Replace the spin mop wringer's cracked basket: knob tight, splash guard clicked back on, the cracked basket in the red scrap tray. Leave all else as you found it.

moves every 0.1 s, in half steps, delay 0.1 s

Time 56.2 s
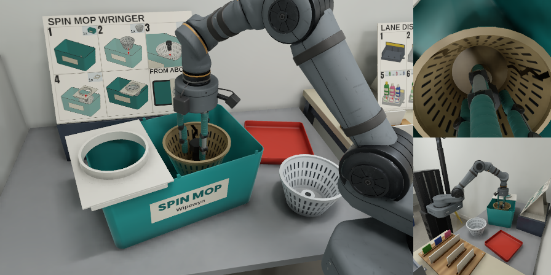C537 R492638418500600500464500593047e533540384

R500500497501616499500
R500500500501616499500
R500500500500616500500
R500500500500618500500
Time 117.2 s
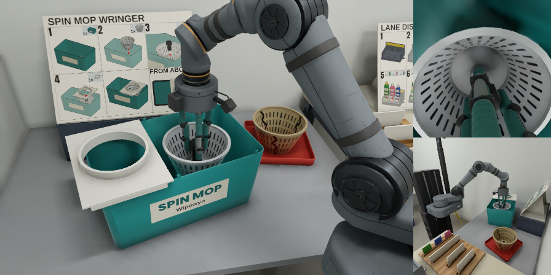C537 R492638418500600500494500600038e530541380

R499500496501618501500
R499500496503620500500
R497500497501618499500
R499500496501618499500
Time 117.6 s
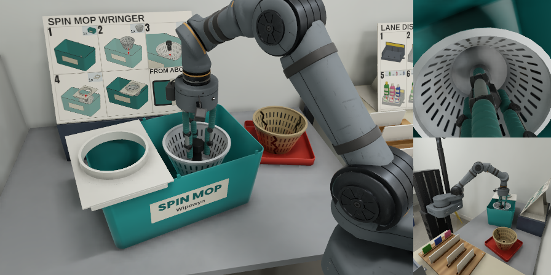C537 R492638418500600499573500568038e529543378

R499500496503620500500
R499500496501620499500e493512484
R499500496501618499500
R499500496501618499500
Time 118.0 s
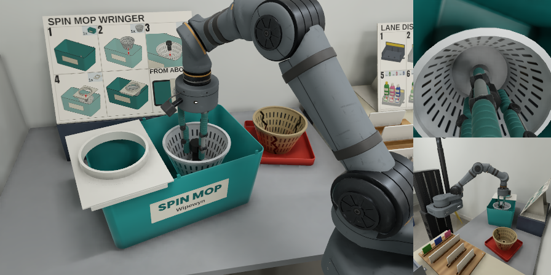C537 R492638418499600499599500486038e528545376

R499500496501618499500
R499500496501620499500
R499500496500618497500
R499500496500618497500
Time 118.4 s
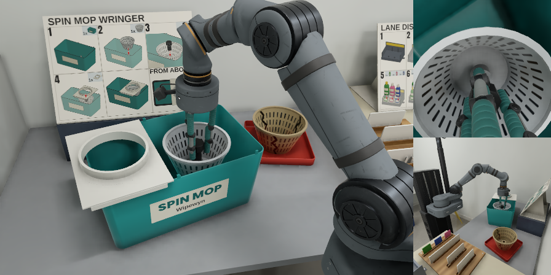C537 R492638418499600500552501415038e528546375

R499500496500618497500e493518490
R499500496500620497500
R499500496499610499506
R499500496499568499500
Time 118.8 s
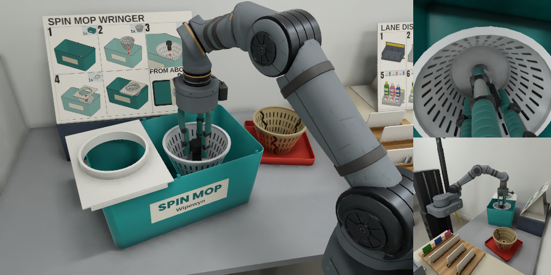C537 R492638418499600501466500406038e527549373

R499500496499514499510
R499500496499454499509
R500502500500408500500
R500500503500388500500
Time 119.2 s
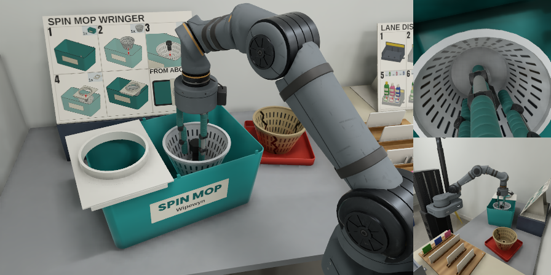C537 R492638417500600500454500411047e527550373

R501500501499384501500
R500500500499382501500
R500500500500384500500e501494504
R500500500500384500500
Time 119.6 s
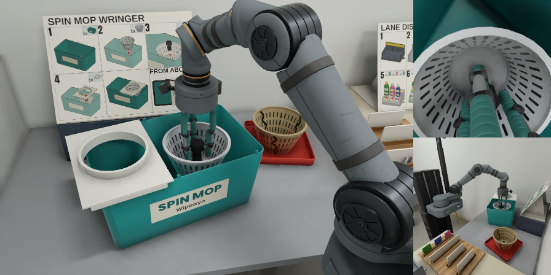C537 R492638418500600500537500407047e527547374

R500498500499384499500
R501498501499382499500
R501502501499384501500
R500500500499384501500
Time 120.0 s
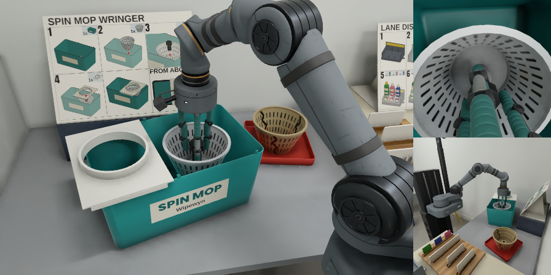C537 R492638418501600500596500470047e528545376

R500498500500384500500
R500500500500384500500e501496504
R500502500497384500500
R499500499497384500500
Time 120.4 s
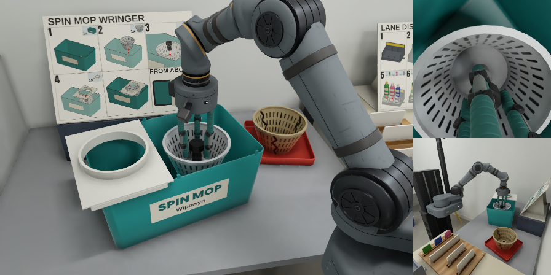C537 R492638418500600501584500555047e529543377

R500500500500384500500
R501500501500384500500
R500500500499384499500
R500500500497384500500
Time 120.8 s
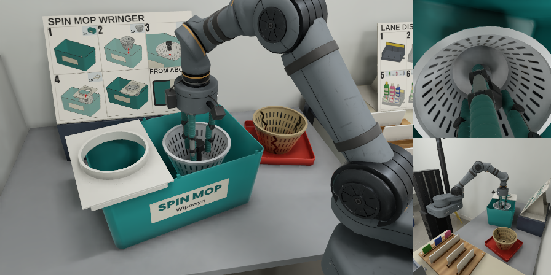C537 R492638418500600500511500599047e530541379

R500500500499384501500e504496504
R500500500499384501500
R501500499500382500500
R501500501500382500500
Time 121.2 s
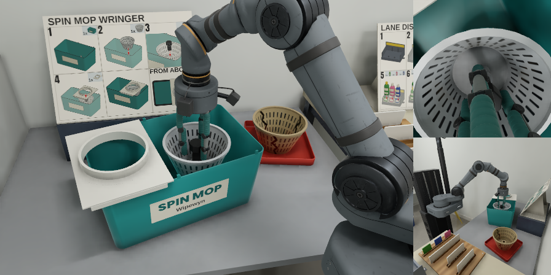C537 R492638418500600500430500572047e531540381

R501500501500392500491
R500500500500434500500
R499500499500488500484
R499500499500548500500
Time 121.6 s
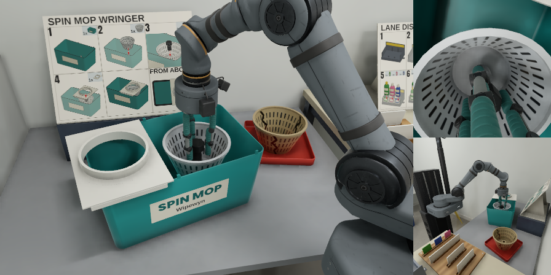C537 R492638418500600500400500507041e532540382

R499500499500594500500
R499500499500614500500
R500500497500618500500e490506487
R500500497500618500500
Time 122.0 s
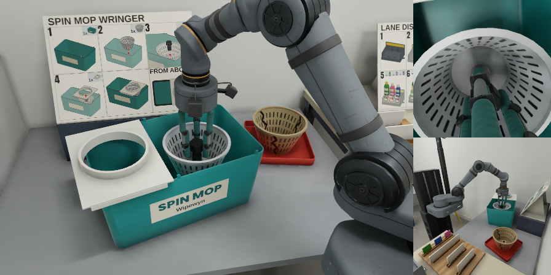C537 R492638418500600500420500560039e531540382

R500500497500616500500
R500500497500618500500
R499500496500618500500
R499500496500618500500
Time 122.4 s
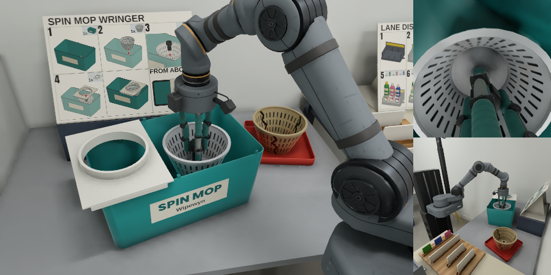C537 R492638418500600500495500600038e530541380

R499500496500616500500
R499500496500616500500
R499500496501618499500e493510484
R499500496501618499500
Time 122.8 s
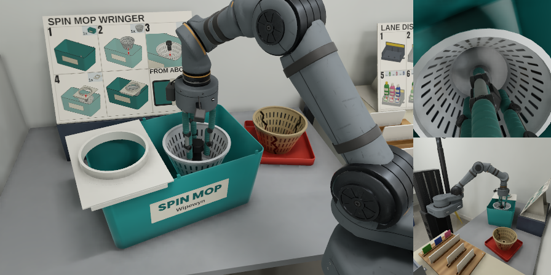C537 R492638418500600500574500567038e529543378

R499500496501618499500
R499500496500618500490
R499500496500616500500
R497500494500616500500
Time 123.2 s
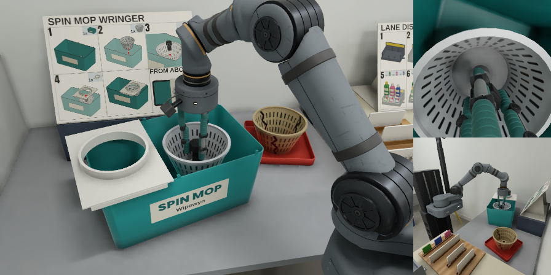C537 R492638418500600500599500485038e528545376

R499500496500618500500e494514489
R497500497500618500500
R497500497500618500500
R497500497500616500500
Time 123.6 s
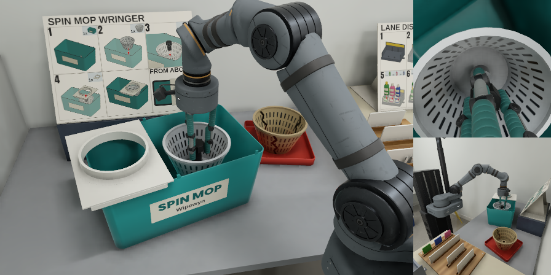C537 R492638418500600500551500414038e527547375

R497500497501618499500
R497500497501616499500
R497500497501608499500
R497500497501568499500
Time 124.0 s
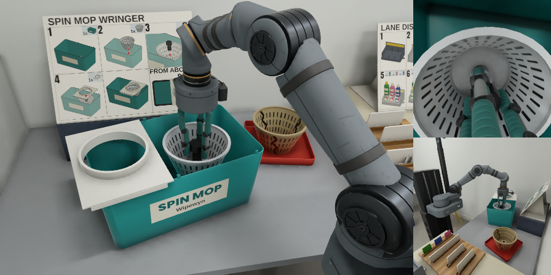C537 R492638418500600500466500406038e527549374

hold
hold
R497500497500500500500
hold
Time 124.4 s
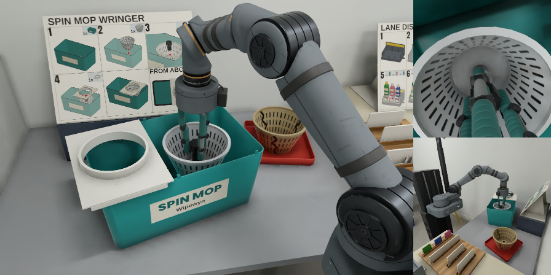C537 R492638418500600500439500420038e527550373

hold
R497500497500498500506
R497500497500488500510
R497500497500448500509e499502499
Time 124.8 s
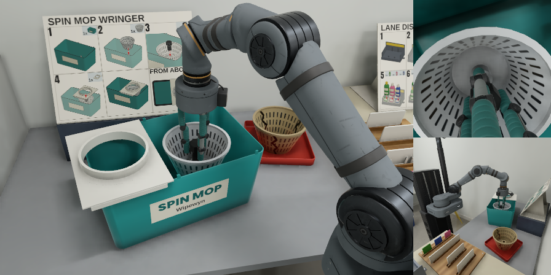C537 R492638418500600500439500421038e527550373

R500500500500406500500
R501500501500386500500
R501500501500382500500
R500500500500382500500
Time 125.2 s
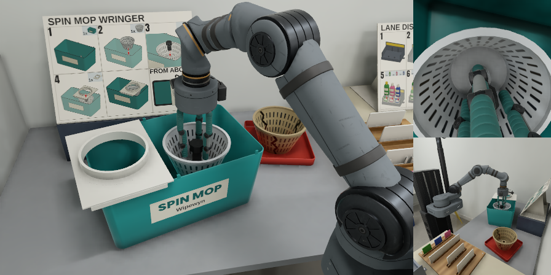C537 R492638418500600500494500400047e527549373

R500498500500384500500
R500500500500384500500
R500500500499384501500
R500500500497384500500e503496506
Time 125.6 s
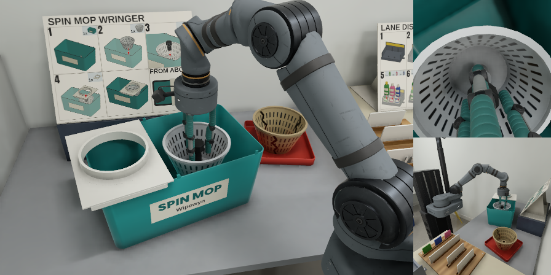C537 R492638418500600501573500432047e528546375

R501500501499384499500
R500500500500382500500
R500500500499384501500
R501500501499384501500
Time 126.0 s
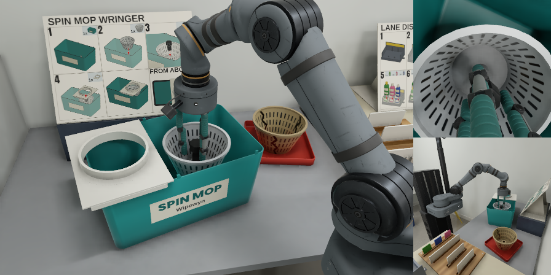C537 R492638418500600500599500514047e528544376

R500500500500384500500
R500500500500384500500
R500500500499384499500
R500500500499384499500e501498507
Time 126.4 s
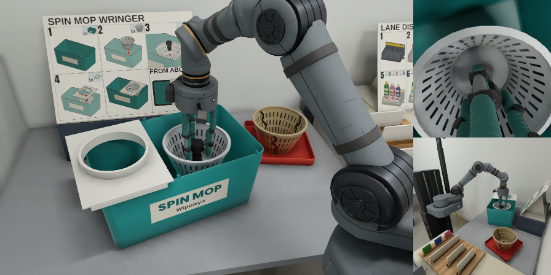C537 R492638418500600501552500585047e529542378

R500500500497384500500
R500500500499384501500
R501500501500384500500
R500500500500384500500
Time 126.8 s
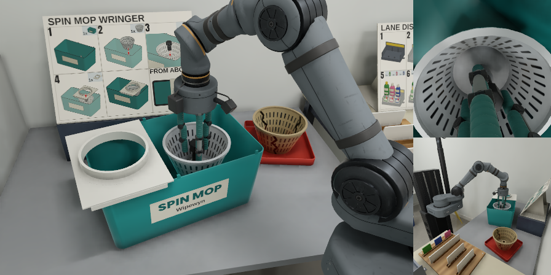C537 R492638418500600500467500594047e530541380

R499500499500382500500
R500500500499384499500e503498506
R501500501499392499491
R500500500499434501500
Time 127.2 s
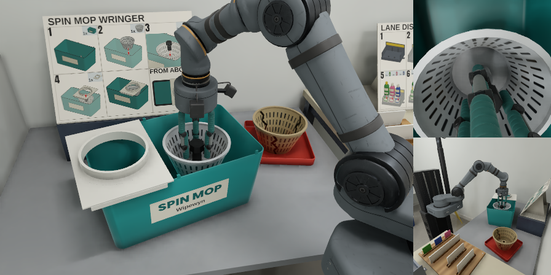C537 R492638418500600500403500525047e531540382

R500500500499486501483
R500500500500548500500
R499500499500596500500
R499500499500614500500
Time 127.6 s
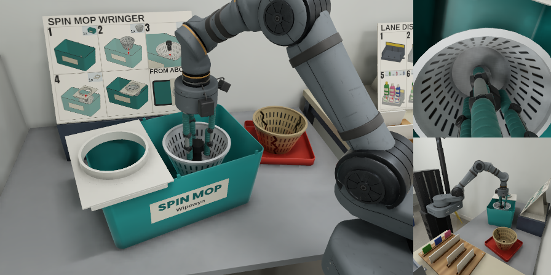C537 R492638418500600500402500521039e532540382

R500500497500618500500
R500500497500618500500e492506486
R500500497500616500500
R500500497501616499500
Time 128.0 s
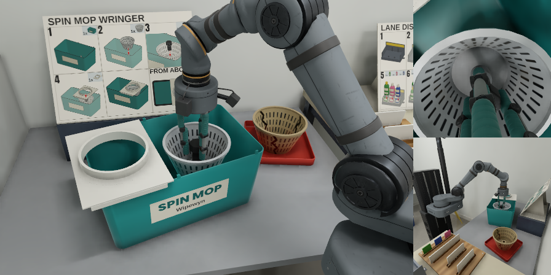C537 R492638418500600500454500589039e530541380

R500500497500618500500
R499500496500616500500
R499500496500616500500
R499500496500616500500
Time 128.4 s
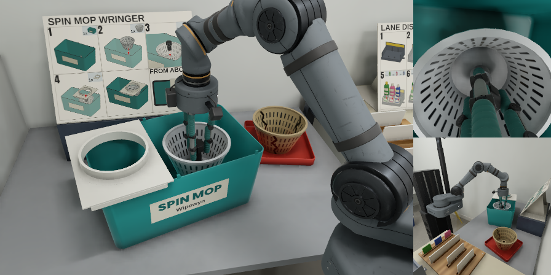C537 R492638418500600500539500592038e529542379

R499500496500616500490e494510486
R499500496500616500500
R499500496501616499500
R499500496500618500500
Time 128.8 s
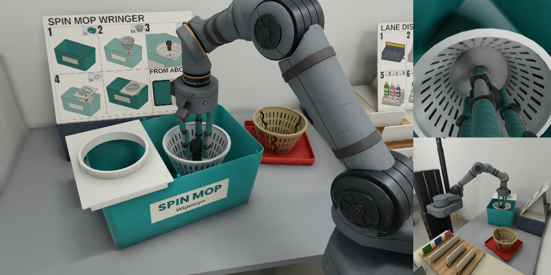C537 R492638418500600500596500529038e528544377

R499500496500618500500
R499500496500616500500
R499500496500616500500
R497500497500616500500e494516491
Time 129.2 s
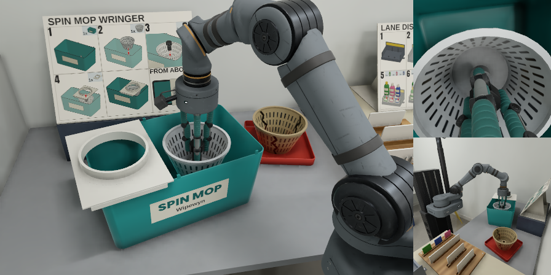C537 R492638418500600500583500444038e528545376

R497500497500616500500
R497500497501616499500
R497500497500616500500
R497500497500616500500
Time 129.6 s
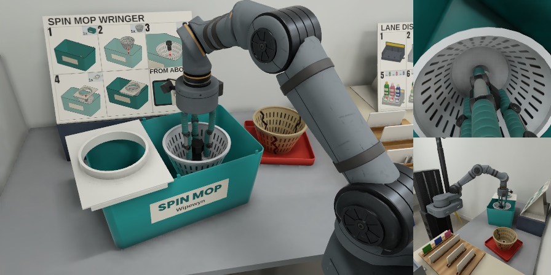C537 R492638418500600500509500400038e527548374

R497500497501608499506
R497500497501566499500
R497500497500514500510
R497500497500454500509
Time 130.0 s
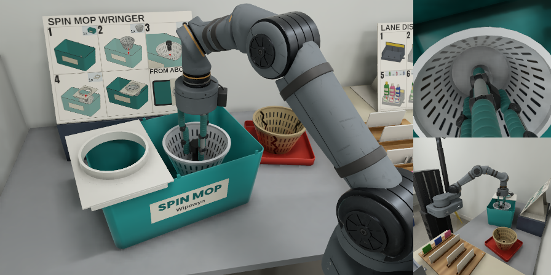C537 R492638418500600500441500419038e527550373

R500500500500406500500e500496503
R501500501500386500500
R501500501500382500500
R500500500500384500500
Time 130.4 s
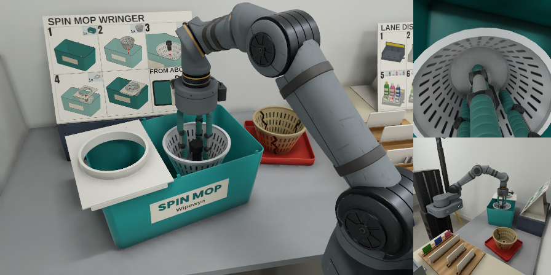C537 R492638418500600500494500400048e527549373

R500500500500384500500
R500498500500384500500
R500498500499384499500
R500500500497384500500e501498507
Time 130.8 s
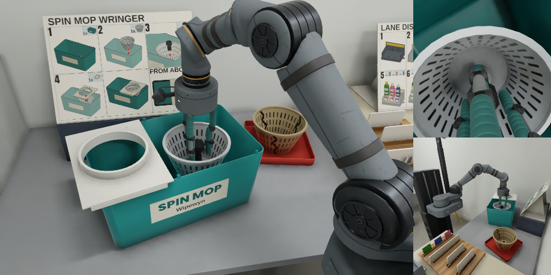C537 R492638418500600501574501432048e528546375

R500502500497384500500
R501500499500382500500
R501500501500382500500
R501500501499384501500
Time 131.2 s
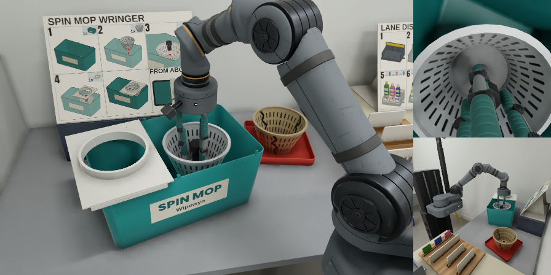C537 R492638418500600500599500514048e528544376

R500500500497386500500
R500500500500384500500
R500500500500384500500
R500500500497384500500
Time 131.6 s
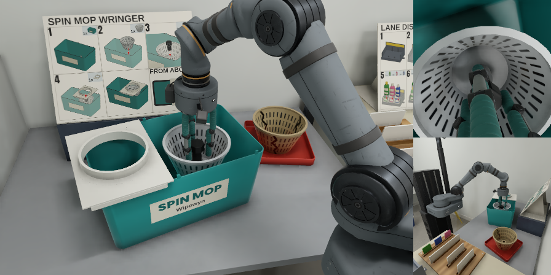C537 R492638418500600500552500585048e529542378

R500500500497384500500
R499500501500384500500e503498503
R500498500500384500500
R499498499500382500500
